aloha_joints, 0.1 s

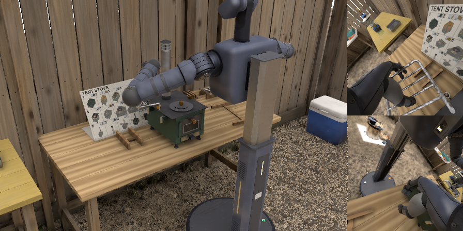R joints 50 66 -55 123 112 -88 -77, 318 -220 1025, -2 0 -100, -64 77 1, 32, tips 15 23 124, 24 70 125, 6 70 125, -10 40 66, -22 39 59. L joints 41 60 -49 123 45 -114 126, 434 335 988, 2 -17 -99, -19 -97 16, 65, tips 15 -2 124, 24 -87 124, 6 -77 123, -10 -43 56, -22 -42 51. Torso joints 780. Base. Camera -1136 1202 1836, 73 -51 -46, -57 -82 1
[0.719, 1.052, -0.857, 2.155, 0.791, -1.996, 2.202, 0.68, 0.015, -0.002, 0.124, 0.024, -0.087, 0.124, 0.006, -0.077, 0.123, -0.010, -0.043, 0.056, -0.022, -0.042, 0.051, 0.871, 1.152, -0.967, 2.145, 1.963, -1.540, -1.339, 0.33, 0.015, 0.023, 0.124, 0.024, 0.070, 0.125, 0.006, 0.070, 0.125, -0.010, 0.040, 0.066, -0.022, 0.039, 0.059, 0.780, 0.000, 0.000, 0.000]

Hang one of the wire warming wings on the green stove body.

[0.774, 1.045, -0.952, 2.125, 0.836, -2.011, 2.382, 0.52, 0.018, -0.041, 0.119, 0.022, -0.063, 0.123, 0.006, -0.070, 0.122, -0.011, -0.042, 0.056, -0.022, -0.042, 0.051, 0.870, 1.153, -0.967, 2.145, 1.961, -1.538, -1.341, 0.33, 0.015, 0.023, 0.124, 0.024, 0.071, 0.125, 0.006, 0.071, 0.125, -0.010, 0.041, 0.066, -0.021, 0.039, 0.059, 0.781, 0.000, 0.000, 0.000]
